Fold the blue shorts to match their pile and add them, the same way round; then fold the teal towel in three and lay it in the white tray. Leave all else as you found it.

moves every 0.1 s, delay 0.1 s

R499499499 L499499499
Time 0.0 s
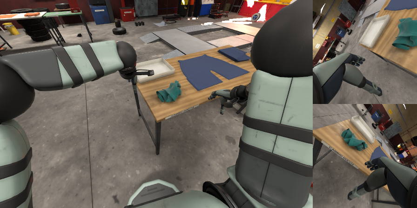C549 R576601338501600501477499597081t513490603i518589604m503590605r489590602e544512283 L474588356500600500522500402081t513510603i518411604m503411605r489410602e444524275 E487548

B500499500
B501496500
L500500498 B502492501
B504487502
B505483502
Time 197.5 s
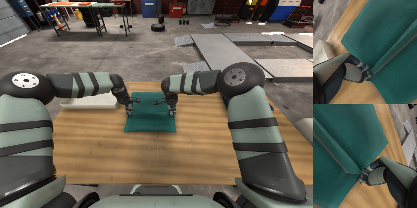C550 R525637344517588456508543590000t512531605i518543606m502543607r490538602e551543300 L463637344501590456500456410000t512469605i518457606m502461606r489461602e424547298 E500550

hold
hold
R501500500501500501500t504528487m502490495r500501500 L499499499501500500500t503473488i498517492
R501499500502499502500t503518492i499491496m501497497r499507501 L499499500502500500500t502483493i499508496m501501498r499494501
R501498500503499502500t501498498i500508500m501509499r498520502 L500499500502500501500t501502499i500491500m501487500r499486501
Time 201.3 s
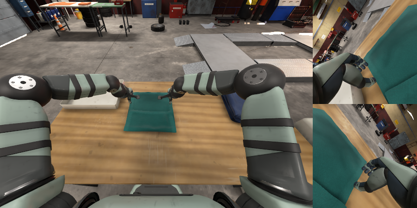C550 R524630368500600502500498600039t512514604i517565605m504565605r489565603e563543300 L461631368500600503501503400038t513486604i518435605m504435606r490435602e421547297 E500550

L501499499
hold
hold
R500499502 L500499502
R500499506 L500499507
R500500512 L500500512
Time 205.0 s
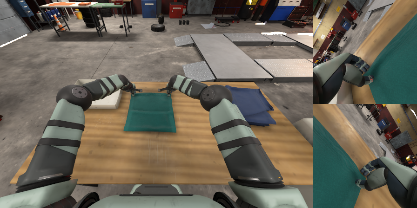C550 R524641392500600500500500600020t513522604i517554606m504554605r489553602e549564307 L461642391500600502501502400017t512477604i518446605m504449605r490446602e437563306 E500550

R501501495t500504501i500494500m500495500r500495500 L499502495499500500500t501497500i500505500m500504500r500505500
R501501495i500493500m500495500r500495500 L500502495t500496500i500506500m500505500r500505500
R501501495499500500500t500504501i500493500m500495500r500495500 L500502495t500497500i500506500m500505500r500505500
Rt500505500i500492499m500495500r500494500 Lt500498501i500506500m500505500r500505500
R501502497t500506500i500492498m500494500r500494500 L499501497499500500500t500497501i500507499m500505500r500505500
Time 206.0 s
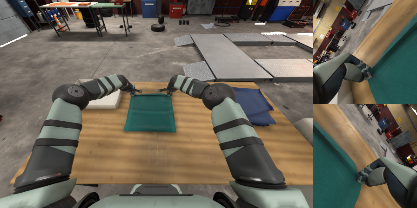C550 R524640390500600499500501600003t513527606i518543606m503542606r489538603e550563307 L461641389500600501500501400001t512471606i518456606m503457607r490461603e436562306 E500550

Rt503532486i498482491m501491495 Lt504471487i498520491
hold
Ri498482491
Rt503531486
hold
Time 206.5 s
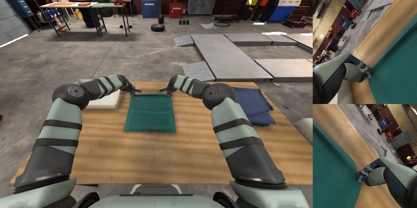C550 R524640390500600499500501600001t513529606i519543606m502542606r489538603e550563307 L461642390500600501501501400000t513470605i518457606m507458606r490462602e436562306 E500550

hold
R500499497 L500499498
R500495495501500500500 L500495496501500500500
R501489492503500500500 L500488494502500500500
R501482489504500500500 L500482492503500500500
R502479487505500500500e514483496 L500478490504500500500
R501479485506500500500 L500478488505500500500e485488493
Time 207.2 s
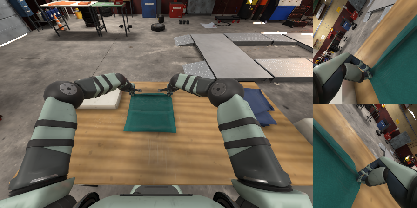C550 R524634386500600505499495600001t513529606i519543606m502542606r489538603e555554305 L461635386500600505501505400000t513470605i518457606m507458606r490462602e432556303 E500550

R501480484507500500500 L500479486506500500500
R500481484507500500500 L500481484507500500500
R500482483507500500500 L501483483508500500500
R501483483508500500500 L501484482508500500500
R501485482508500501500 L501486482508500500500
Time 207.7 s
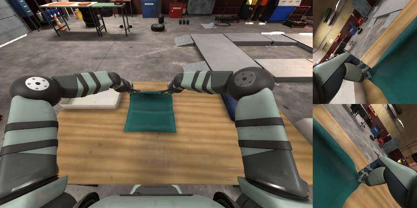C550 R524625379500599517499483599001t513529606i519543606m502542606r489538603e563543300 L461626379500598517501517402000t513470605i518457606m507457606r490462602e422548297 E500550

R501488482508500501500 L500488482508500500500
R501490483507500500500 L501490483507500500500
R501492485507500500500 L501492484506500500500
R501494488505500500500 L500494488505500500500
R501497491503500500500 L500497492504500500500
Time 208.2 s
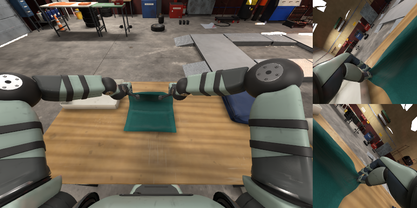C550 R524619371500595531499469595001t514529606i519543606m502542606r489538603e566538297 L461620371500595530501530405000t513470605i518457606m507457607r490462602e417544293 E500550

R500498495 L501498496
hold
hold
hold
hold
B495500500
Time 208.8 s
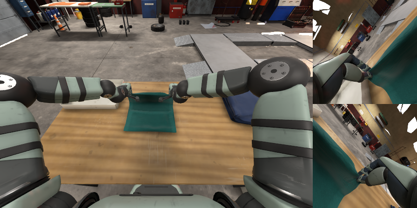C550 R524619369500595532500468595001t514529606i519543606m502542606r489538603e566537296 L461620370500595533501533405000t513470605i518457606m507457607r490462602e416544293 E500550

B482500500
B467500500
B457500500
B456500500
L500499498 B466500500
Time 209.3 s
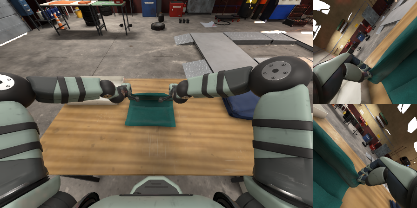C550 R524618369500595533499467595001t514529606i519543606m502542606r489538603e566536293 L461619369500594533501533406000t513470605i518457606m507457607r490462602e416543290 E500550

R501504504 B482500500
hold
hold
hold
hold
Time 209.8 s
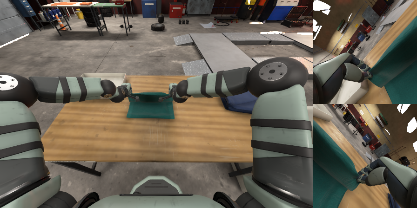C550 R524620370500595532500468595001t514529606i519543606m502542606r489538603e566537296 L461621370500595532501532405000t513470605i518457606m507457607r490462602e416544292 E500550

hold
R500497497501500500500
hold
hold
hold
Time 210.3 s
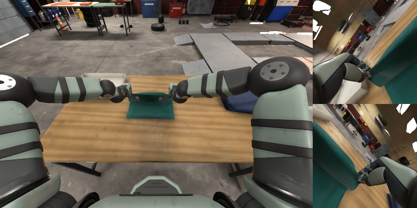C550 R524619370500595533500467595001t514529606i519543606m502542606r489538603e566537297 L461620370500595533501533405000t513470605i518457606m507457607r490462602e416544293 E500550

hold
R501500495501500500500 L501500495501500500500
R501503492503500500500 L501503493503500500500
R501506489504500500500 L501506489504500500500
R501509486505500500500 L502508486505500501500
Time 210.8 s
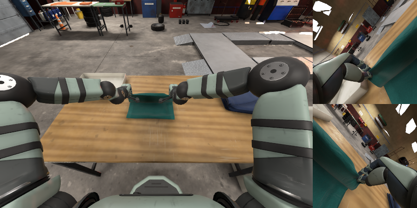C550 R524620368500594535500465594001t514529606i519543606m502542606r489538603e566537297 L461621368500594535501535406000t513470605i519457606m507457607r490462602e415544293 E500550

R502510484506500500500 L502510485506500501500
R502511484506500500500 L502511485506500500500
R501512485505500500500 L501512485505500500500
R501512486504500500500 L500512486504500500500
R500512486504500500500 L500512487504500500500
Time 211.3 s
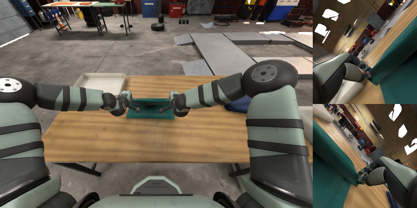C550 R525626360500590544499456590000t514529606i519543606m502541606r489538603e564541299 L462627361500590544500544410000t513470605i519457606m507457607r490462602e415548294 E500550

R500513486504500500500 L501512487504500500500
R500513487503500500500 L501512488503500501500m497511494
R500513488502500500500 L501512489503500501500
R501510491502501500500 L501510491e501507503
R501506494 L501507494e500506502
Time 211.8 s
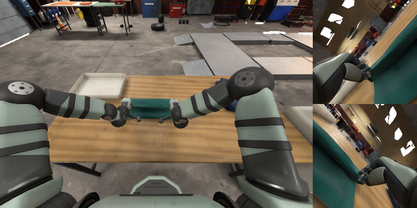C550 R525633354500587549499451587000t514530606i519543606m502541606r489538603e560548303 L462634355499587549500549413000t512470605i518457606m504457607r490462602e415552296 E500550

R500503496501500500500 L500503497501500500500e501502501
L500500498
hold
hold
R501499498498500500500t502529487 L501499498498500500500i497518491m500510494r500499500
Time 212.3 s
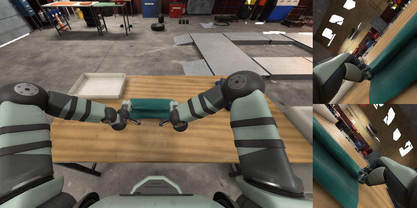C550 R525634353500586550500450586000t514530606i519543606m502541606r489538603e559550303 L462635354499587550500550413000t512470605i518457606m504457607r490462602e415553296 E500550

R501499497496500500500t501519492i498491496m502499498r499507501 L501499497495500500500t503482492i498509496m500503497r499493501
R500499495495500500500t499499498i499510501m500513501r499515501 L501499496494500500500t502502498i499491500m500488499r498482501
R500499495494500500500t499485499i500521500m501522501r500522500 L500499496495500500500t501516500i499482501m500476501r499478500
R501499495494500500500t499481500i499520499m501519500r500520499 L500499496495500500500t501519500i500479499m500480500r500480499
R500499495494500500500i499515498m501513499r501512499 L501499495494500500500i500484499m500487499r501489499
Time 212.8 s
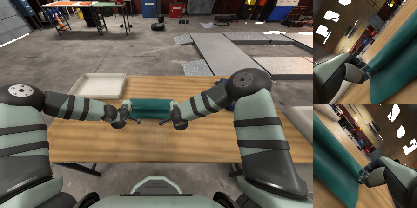C550 R525634351500591542500458591028t513520605i518560606m503560606r489559603e562546302 L462635353500591542500542409028t513481605i517441606m503438607r488440603e413553295 E500550

R500500496494500500500t500493500i499506499r501507499 L501499495494500500500t500507500i500493499r501493499
R500500496494500500500i500501500 L501499496494500500500t500502500m500499500r501497500
R500499496494500500500 L501499497494500500500
R500499496493500500500 L501500496493500500500
R500500496493500500500 L500500495493500500500
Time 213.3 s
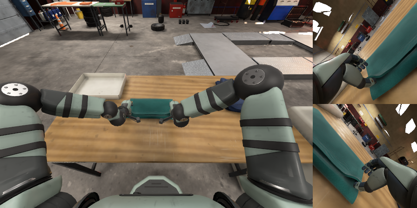C550 R525635349500595530500470595040t513513605i517566605m503565605r490566602e564543300 L462636350500595530500530405040t512487604i517434605m503434606r490434602e413551294 E500550

R500500495494500500500 L500499495493500500500
R500500494494500501500 L501499495493500500500
R500500494493500500500 L501500495494500500500
R501500493493500500500 L501500493494500500500
R501500491493500500500 L500500491493500500500
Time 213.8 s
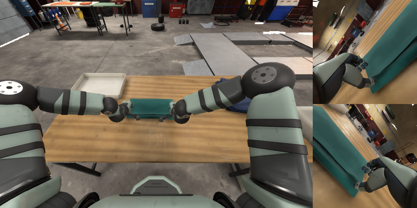C550 R525635346500598518500482598040t513513605i518565605m503565605r490566602e566541299 L462636347500598518500518402040t512487604i517434605m503435606r490434602e414549294 E500550

R500500489493500500500 L500500489493500500500
R500500488494500500500 L501500488494500500500
R501500488495500500500 L501500488495500500500
R501499488496500500500 L501500488496500500500
R501499488497500500500 L500499488497500500500
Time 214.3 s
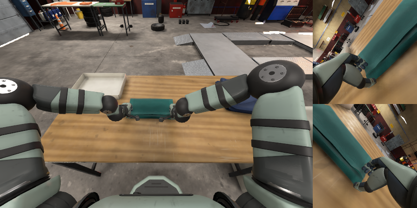C550 R525636340500600507500493600040t513513605i518565605m503565605r490566602e568539297 L462637341500600507500507400040t512487604i517434605m503435606r490434602e414547293 E500550

R500498488498500500500 L500498488498500500500
R500498488498500500500 L500497488498500500500e499500499
R500497489498500500500 L501497489498500500500e498500499
R500495491498500500500 L501496491498500500500
R500493493 L500493493498500500500
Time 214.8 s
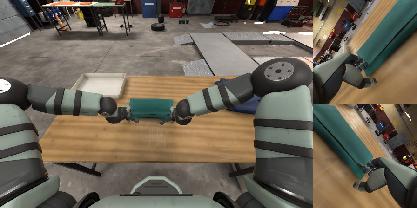C550 R525635335500600503500497600040t513513605i518565605m503565605r490566602e568537296 L462635336500600503500503400040t512487604i517434605m503435606r490434602e413545292 E500550

R500489494499500500500 L500488494
R500485494498500500500e506493494 L501485494499500500500
R501482495 L501482495498500500500
R501482497499500500500 L500482497
R501488498 L500488498
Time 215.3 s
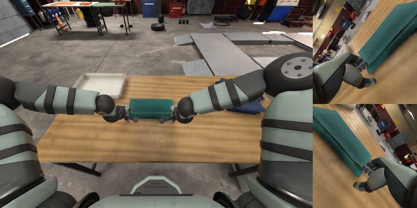C550 R525627332500600501500499600040t513513605i518565605m503565605r490566602e570532292 L462628333500600500500500400040t512487604i517434605m503435606r490434602e412540288 E500550

hold
hold
hold
R500500499
Rt500499500i500501500m500502500r500501500 L501499499t500501500i500499500m500498500r500499500
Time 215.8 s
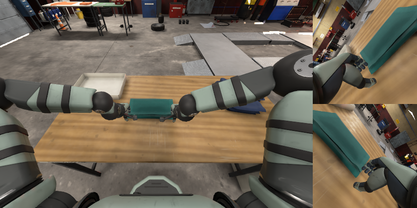C550 R525626332500600500500500600040t513513605i518565605m503565605r490566602e571531291 L462627333500600500500500400040t512487604i517434605m503435606r490434602e412539287 E500550

R499499501t500496500i500505500m500505500r500505500 L501499501t500504500i500495500m500495500r500495500
R498500504501500500500t500492500i500508500m500508500r500508500 L502500504501500500500t500508500i500492500m500492500r500492500
R497501508502500500500t500490500i500510500m500510500r500510500 L502501508503500500500t500510500i500490500m500490500r500490500
R496502511503500500500 L503502511504500500500
R495503512504500500500 L503503512504500500500
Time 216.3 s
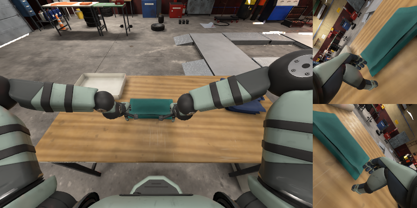C550 R523627337500600504500496600061t512502605i518576605m503577605r490577602e569532293 L463627338500600504500504400061t512497605i518423605m503423606r490423602e413540289 E500550

R496504511504500500500 L503504511503500500500
R496506510504500500500 L503506511504500500500
R496508509504500500500 L504508510504500500500
R496511508504500500500 L503511508503500500500
R497513507 L502513507503500500500
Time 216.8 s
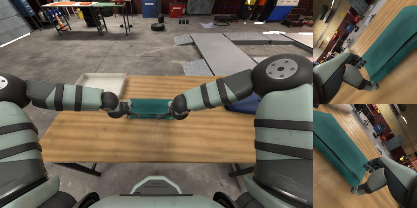C550 R521632342500599511500489599063t513501605i518577605m503577605r490577602e564536296 L464632344500599510500510401063t512498604i518423605m503423606r490423602e415544293 E500550

R499514504 L501513504
R500514502501500501500 L501513502e501513506
R500513500 L501513500e501513506
R500512499 L500512499e501511505
R500509499 L500509499
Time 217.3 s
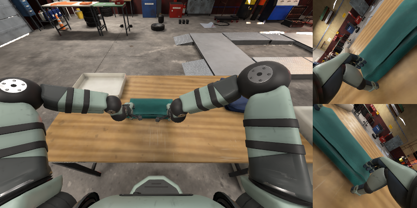C550 R521638344500599512500488599063t513501605i518577605m503577605r490577602e563542300 L465639345500599511500511401063t512498604i518423605m503423606r490423602e416550296 E500550

R500506499 L500506500
R501503499
hold
Lm500500499
hold
L501501499m501500500
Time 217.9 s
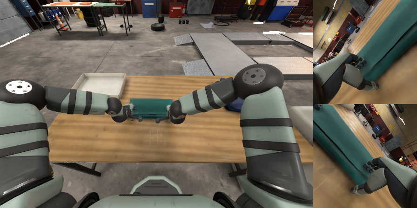C550 R521640344500599512500488599063t513501605i518577605m503577605r490577602e562543300 L465640345500599511500511401063t512498604i517423605m503423605r490423602e416551296 E500550

R500501499501500500500 L501501498501500500500
R500502499503500500500 L500501498503500500500
R500502499 L500501499
Lm500501500
Ri500501500
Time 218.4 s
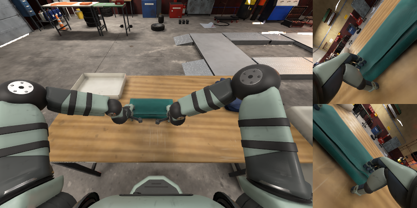C550 R521640344500599514500486599063t512501605i518577605m503577605r490577602e561544301 L465641345500599514500514401063t512499604i518423605m504422605r490423602e416551297 E500550

hold
R500501499m500499500
hold
Rt500501500i500499500m500498500r500498500 Lt500498500i500502500m500502500r500501500
R500501500t500504500i500496500m500495500r500495500 L501500501t500495500i500505500m500505500r500504500
R500501502i500496500r500495500 L501501502
R500501502501500500500t500505500i500495500m500495500r500495500 L500501502501500500500t500495500i500505500m500505500r500504500
R501501502t500505500i500495500m500495500r500495500 L500500502t500495500i500505500m500505500r500505500
R500501502501500500500i500495500m500495500r500495500 L500500502501500500500t500495500i500505500m500505500r500505500
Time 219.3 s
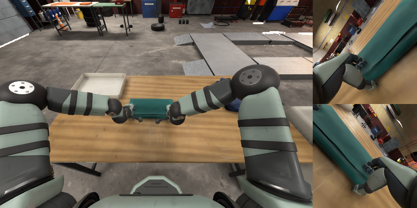C550 R521640346500599516500484599052t513506605i518571605m503571605r490570602e561544301 L465641347500599515500515401051t512492604i518429605m504429605r490429602e416552297 E500550

R500501502t500504500i500495500m500495500r500495500 L501501502t500495500i500505500m500505500r500505500
R501501502501500500500t500505500i500495500m500495500r500495500 L500501502501500501500t500495500i500505500m500505500r500505500
R501501502i500495500m500495500r500495500 L500500502502500501500i500505500m500505500r500505500
R500501502501500500500t500505500i500495500m500495500r500495500 L500500502t500496500i500505500m500505500r500505500
R500502502502500500500t500505500i500495500m500495500r500495500 L500501502501500500500t500496500i500505500m500505500r500505500
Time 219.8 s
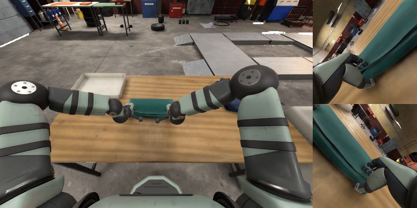C550 R521640347500598518500482598042t513511605i518565605m503565605r490563602e561544301 L465641348499598518500518402040t513487604i518435605m504435605r490435602e417552297 E500550

R501501502502500500500i500495500m500495500r500495500 L500501502502500500500t500496500i500505500m500505500r500505500
R501502502502500500500t500505500i500495500m500496500r500495500 L500501502502500500500t500496500i500505500m500504500r500506500
R500502502502500500500t500505500i500494500m500496500r500495500 L500501502502500500500t500496500i500505500m500504500r500506500
R500502502503500500500t500505500i500494500m500496501r500495500 L500501501503500500500t500496500i500505500m500504500r500506500
R501502502503500500500t500505500i500494500m500496501r500495500 L500501502503500500500t500496500i500506500m500504501r500506500
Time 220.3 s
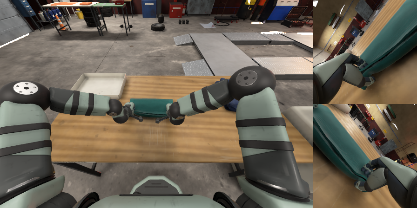C550 R521640349499597523499477597030t513516605i518558606m503559605r490556602e560545302 L465641350500597522500522403028t513482604i518441606m504441605r490443603e417553297 E500550

R501502502503500500500t500505500i500494500m500496501r500495500 L501501502503500500500t500496500i500506500m500504501r500506500
R500502502504500500500t500505500i500493500m500495500r500495500 L501501502504500500500t500496500i500506500m500504500r500506499
R500502502505500500500t500506500i500493500m500494500r500495500 L500501501505500500500t500495500i500506500m500505500r500507499
R500503501505500500500t500506499i500492499m500494499r500494500 L500501501505500500500t500495500i500507499m500505500r500506499
R501503501505500500500t500507499i500491499m500494499r500494500 L500501501505500500500t499495500i500507499m500505500r500505500
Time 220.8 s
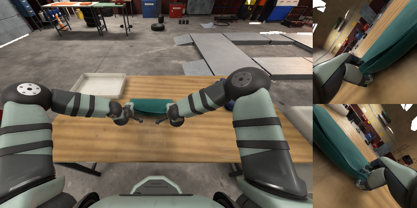C550 R521640350499595530499470595019t513520605i518550606m503552606r490549603e558547303 L465641352500595530500530405016t513477605i518448606m504448605r489452602e417554298 E500550

R501503500t500504499i500492499m500494499r500494500 Lt499494500i500507499m500505500r500505500
Rt499501500i500492499m500495500r500494499 Lt500493500i500507500m500505500r500505500
Ri500491498m500495500r500493499 Lt500498499i500507499m500506499r500506500
Ri500496499m500494500r500493499 Li500509498m500507499r500507499
Rm500494500 Li499505499m500507499
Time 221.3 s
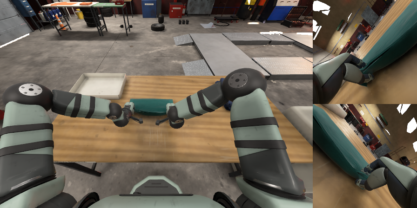C550 R521640351499594533499467594013t513520605i518544606m503546606r489542603e558547303 L465640352500594533500533406012t513478605i519454606m504454606r489459603e417555298 E500550

Rm500493499 Lm500507499
Rt500508499i499493498m501496498 Lt500494499i499504499m500502499
Rt501519495i498488495m501494496 Lt501484496i499510496m500504497
Rt502528491i498484493m501491495 Lt502474492i499515494m501507496
Rt502529489i498483492 Lt503469488i498518492m501509495
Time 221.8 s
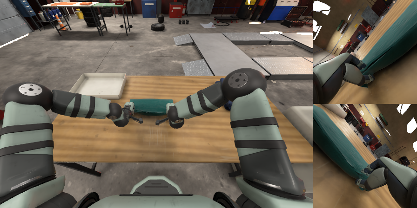C550 R521640351499594533499467594007t513523605i517541605m503543606r489541603e558547303 L465640352500594533500533406008t513477605i520457606m504456606r489460603e417555298 E500550

Rr502494497 Lr502505498
Rt503528490i498484492m501491496 Lt502470488m500509496
Lm500509496
Rt502529489m501490495r501495498 Lt503470488
hold
Rt503530489
hold
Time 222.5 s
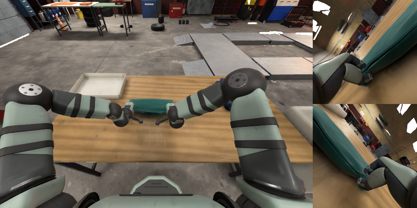C550 R520640351499594533499467594005t513523605i518540605m501542606r489539603e558547303 L465640352500594533500533406007t513476605i519457606m505456606r490460603e417555298 E500550

R501503499500501500500
R501501499m503490496 L501500499
R501498500 L501497499500500500500
R501493501m503490495 L501492500i496517492
R501488501e506495498 L501486501501500500500
R501482502501500500500t503530488m503490495 L500481502
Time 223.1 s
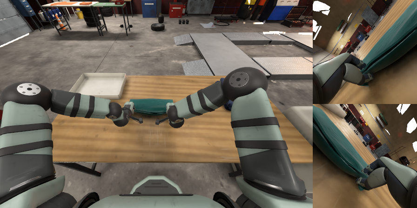C550 R521638351500594533500467594005t513523605i518540605m501541606r489539603e559545302 L465638352500594533500533406007t513476605i519457606m505457605r490461603e417552297 E500550

R501478503502500500500 L500478502501500500500m499509496e497491495
R500476505502500500500 L501476504502500500500e496491494
R500476507502500500500 L500476507502500500500t503470488
R500476509503500500500 L500476509502500500500t503469488i496518492
R500477511 L500476511503500500500
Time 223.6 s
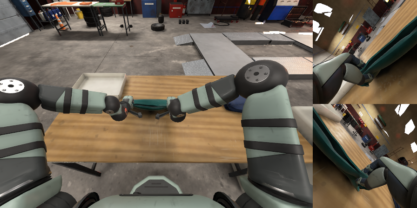C550 R521626354500593536499464593004t513523605i518540605m501540606r489538602e562538298 L465626355500594535500535406006t513476605i519457606m501458605r490461603e415546293 E500550

R500478512502500500500 L500477512t503468488m503509496
R499478513503500500500 L499478513502500500500i497518491
R499479513 L499479513502500500500
R499479513502500500500 L499479513502500500500
R499480514 L499479513502500500500t503469487
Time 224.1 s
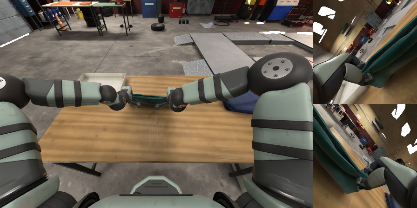C550 R520613362500592540499460592004t513523605i518540605m501541607r489538602e564533294 L464614364500592539500539408006t513475605i518456606m505457607r490461603e415542291 E500550

R499480515502501500500 L499480514502500500500
R499480515502501500500 L499480515502500500500m499510494
R498481515502500500500 L498481516502500500500e501500500
R498482517 L498481517502500500500e501500501
R498482517502500500500 L498482517e503499502
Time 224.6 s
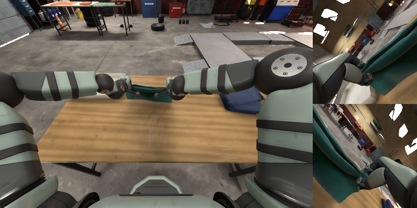C550 R519603372500591542500458591004t513524605i518541605m501541607r489538602e563531293 L463603373500591542500542409006t513475605i518456606m502458606r490461603e415539289 E500550

R498483517 L498483517502500500500e505499502
R499484516 L498484516e506500503
R499487514501500500500 L498487513e505500503
R499490511 L499489510e505501504
R499493507501500501500 L499493507501500500500
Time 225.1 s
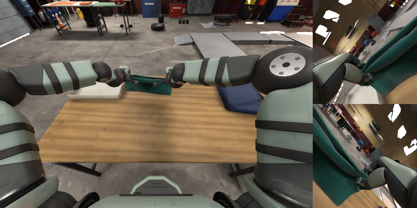C550 R518595380500590544500456590004t513524605i518541605m501541607r489538602e561531293 L462596381500590543500543410006t513475605i518456606m502458606r490461603e417539290 E500550

R500495504 L500495504
L500497502
hold
R500500499
hold
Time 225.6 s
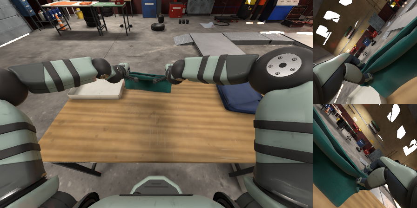C550 R518594382499590544500456590004t513524605i518541605m501541607r489538602e561531293 L462595383500590544500544410006t513475605i518456606m502458606r490461603e417539290 E500550

hold
hold
hold
hold
hold
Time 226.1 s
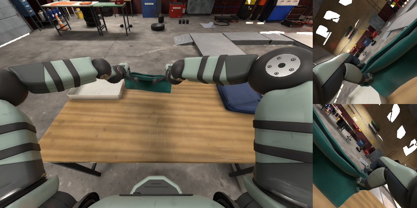C550 R518594382499590544500456590004t513524605i518541605m501541607r489538602e561531293 L462595383500590544500544410006t513475605i518456606m502458606r490461603e417539290 E500550

hold
hold
hold
hold
hold
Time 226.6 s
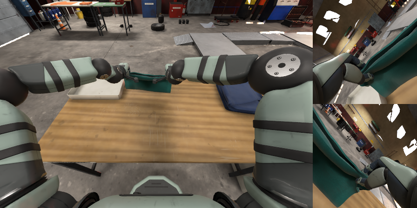C550 R518594382499590544500456590004t513524605i518541605m501541607r489538602e561531293 L462595383500590544500544410006t513475605i518456606m502458606r490461603e417539290 E500550

hold
hold
B500502500
B501508500
B503517500
